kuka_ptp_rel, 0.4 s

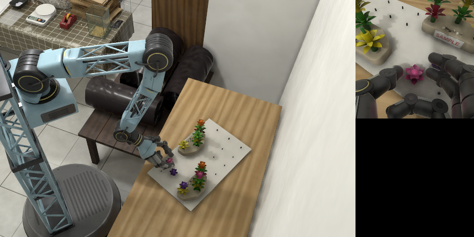R joints 25 73 -8 132 6 -76 102, 503 -328 898, 60 -51 -62, -64 -77 0, 40, tips 0 -33 176, 30 32 178, 0 30 179, -30 -25 119. Torso joints 758. Base. Camera 29 -1176 2470, 32 53 -79, 88 -47 4

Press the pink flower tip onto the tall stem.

PTP_REL {A1 0.00, A2 0.11, A3 0.02, A4 -0.11, A5 0.03, A6 0.00, A7 -0.01}
GRIP(24.4)
SET_thumb({thumb_x 0.0, thumb_y 7.9, thumb_z 0.9})
SET_middle({middle_x 0.0, middle_y -8.6, middle_z -0.4})
